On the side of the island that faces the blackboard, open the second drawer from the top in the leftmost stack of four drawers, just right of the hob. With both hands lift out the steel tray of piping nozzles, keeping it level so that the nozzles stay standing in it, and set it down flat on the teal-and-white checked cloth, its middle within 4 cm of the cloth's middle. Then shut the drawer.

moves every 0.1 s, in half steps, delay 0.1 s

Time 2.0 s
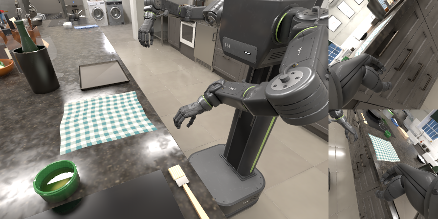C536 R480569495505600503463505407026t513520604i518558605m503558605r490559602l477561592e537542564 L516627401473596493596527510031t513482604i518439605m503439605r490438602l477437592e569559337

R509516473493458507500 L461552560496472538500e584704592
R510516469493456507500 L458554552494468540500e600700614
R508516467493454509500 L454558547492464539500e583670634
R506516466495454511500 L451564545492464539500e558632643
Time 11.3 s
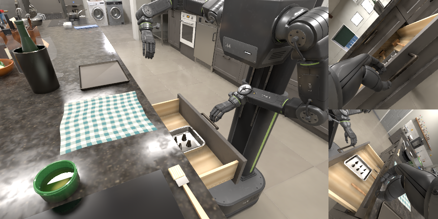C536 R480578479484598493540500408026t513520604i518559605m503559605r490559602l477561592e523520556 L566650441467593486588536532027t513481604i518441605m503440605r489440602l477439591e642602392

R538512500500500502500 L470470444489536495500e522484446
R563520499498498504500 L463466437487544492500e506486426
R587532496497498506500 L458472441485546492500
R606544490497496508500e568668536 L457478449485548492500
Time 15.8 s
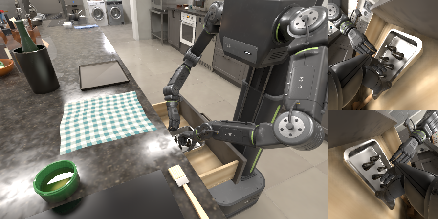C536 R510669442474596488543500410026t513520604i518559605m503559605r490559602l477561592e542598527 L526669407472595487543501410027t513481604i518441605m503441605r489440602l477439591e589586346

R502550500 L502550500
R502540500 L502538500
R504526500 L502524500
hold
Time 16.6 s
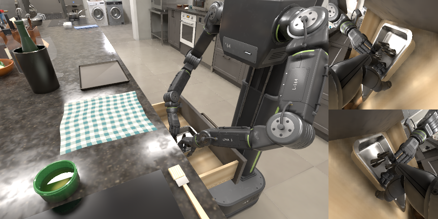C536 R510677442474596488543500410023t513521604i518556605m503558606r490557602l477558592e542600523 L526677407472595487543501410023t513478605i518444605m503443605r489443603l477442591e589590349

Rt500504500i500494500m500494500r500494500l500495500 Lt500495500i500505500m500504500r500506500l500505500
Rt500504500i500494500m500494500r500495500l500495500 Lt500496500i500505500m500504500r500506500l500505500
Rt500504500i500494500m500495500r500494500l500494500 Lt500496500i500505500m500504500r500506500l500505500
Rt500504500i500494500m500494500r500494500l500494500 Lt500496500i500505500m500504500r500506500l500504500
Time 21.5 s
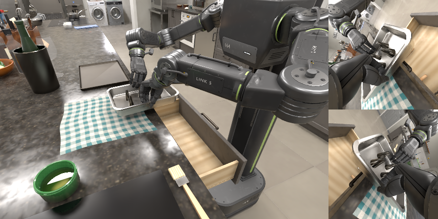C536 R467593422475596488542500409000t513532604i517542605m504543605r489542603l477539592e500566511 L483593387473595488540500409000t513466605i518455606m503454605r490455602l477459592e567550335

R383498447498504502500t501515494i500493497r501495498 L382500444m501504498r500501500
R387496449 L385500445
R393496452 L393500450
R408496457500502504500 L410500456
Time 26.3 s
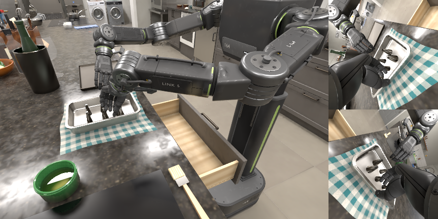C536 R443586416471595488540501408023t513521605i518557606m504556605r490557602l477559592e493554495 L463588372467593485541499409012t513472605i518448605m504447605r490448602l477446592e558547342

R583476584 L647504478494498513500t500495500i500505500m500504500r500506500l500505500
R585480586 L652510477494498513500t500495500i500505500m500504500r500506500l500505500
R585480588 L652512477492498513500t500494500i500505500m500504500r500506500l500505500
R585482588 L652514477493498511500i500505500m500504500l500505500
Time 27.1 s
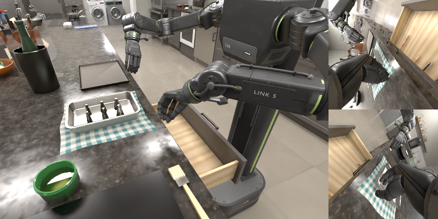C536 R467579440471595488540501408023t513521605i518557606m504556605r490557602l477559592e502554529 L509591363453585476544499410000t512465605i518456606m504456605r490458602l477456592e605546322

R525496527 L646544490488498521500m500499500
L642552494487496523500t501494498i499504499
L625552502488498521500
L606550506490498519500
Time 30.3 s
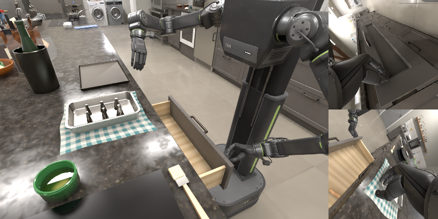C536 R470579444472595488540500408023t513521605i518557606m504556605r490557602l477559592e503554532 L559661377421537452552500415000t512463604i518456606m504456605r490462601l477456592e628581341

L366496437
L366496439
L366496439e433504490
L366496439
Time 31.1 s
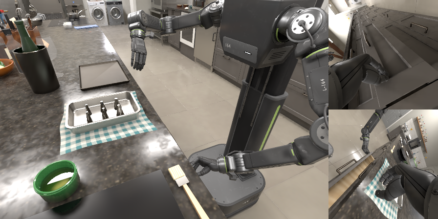C536 R470579444472595488540500408023t513521605i518557606m504556605r490557602l477559592e504554533 L521661360421537452552500415000t512463604i518456606m504456605r490462601l477456592e608584340

L423496465
L443496473
L456498479
L464498484i500503499
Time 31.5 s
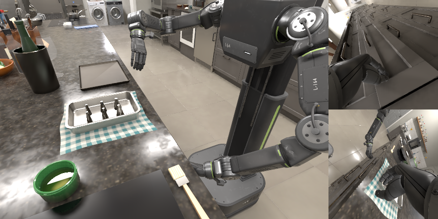C536 R470579444472595488540500408023t513521605i518557606m504556605r490557602l477559592e504554533 L510660355421537452552500415000t512463604i518456606m504455605r490461601l477456592e601584341

L471498487
L483498492
Lr500499500
hold
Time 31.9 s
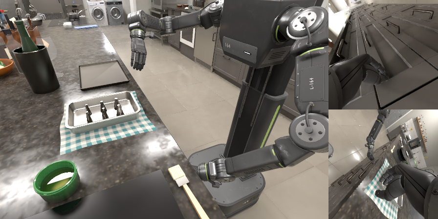C536 R470579444472595488540500408023t513521605i518557606m504556605r490557602l477559592e504554533 L507660354421537452552500415000t512463604i518456606m504455605r490460601l477456592e598585341

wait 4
R500500500
hold
hold
hold
L508496503t501497499i500502499l500499500
L519494508t500504500i500496500m500495500r499492502l499494501
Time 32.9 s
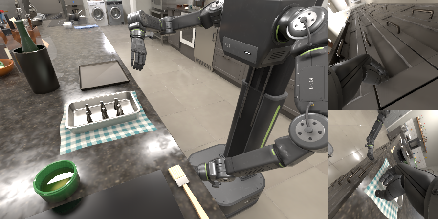C536 R470579444472595488540500408023t513521605i518557606m504556605r490557602l477559592e504554533 L507660354421537452552500415000t512464604i518456606m504455605r490459602l477456592e598585341

L540490519t500514501i501487501m500488501r499488501l499489501
R502498500 L563482527t500519500i500487500m500486500r500485500l500483500
L581464535i499486500m500488500r500485500
L590446540t501509500i499492499r500490500
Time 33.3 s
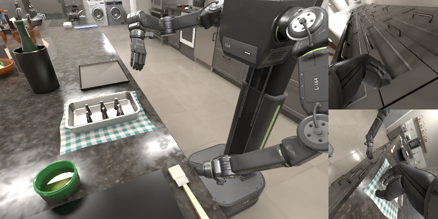C536 R470579443472595488540500408023t513521605i518557606m504556605r490557602l477559592e504554533 L516657358421538452552500415027t512481604i518442606m504441605r489442602l477439592e606583339

L586436538l500496499
L573434532r500498500e560454471
L554446524l500499500
L536460518
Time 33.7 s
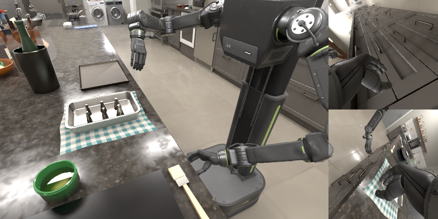C536 R470579443472595488540500408023t513521605i518557606m504556605r490557602l477559592e504554533 L527647363421538452552500415031t513483605i518439605m504439605r489439602l477437592e616576334

L523476511
hold
hold
hold
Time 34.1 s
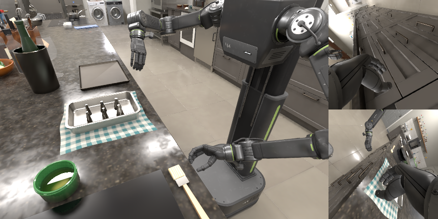C536 R470579443472595488540500408023t513521605i518557606m504556605r490557602l477559592e503554532 L529645364421538452552500415031t513483605i518439605m504439605r489439602l477437592e618574333

hold
hold
hold
L500500500
L498500500
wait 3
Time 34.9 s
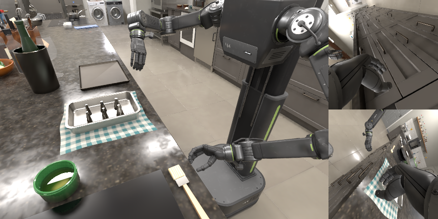C536 R470579443472595488540500408023t513521605i518557606m504556605r490557602l477559592e503554532 L529645364421537452552500415031t513483605i518439605m504439605r489439602l477437592e618574333

hold
hold
hold
hold
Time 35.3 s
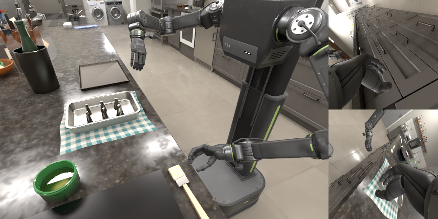C536 R470579443472595488540500408023t513521605i518557606m504556605r490557602l477559592e503554532 L529645364421537452552500415031t513483605i518439605m504439605r489439602l477437592e618574333

hold
hold
hold
hold
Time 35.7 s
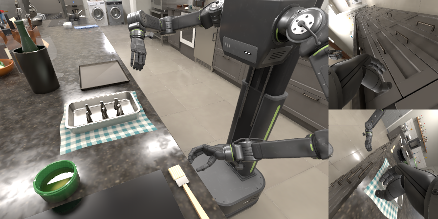C536 R470579443472595488540500408023t513521605i518557606m504556605r490557602l477559592e503554532 L529645364421537452552500415031t513483605i518439605m504439605r489439602l477437592e618574333

done
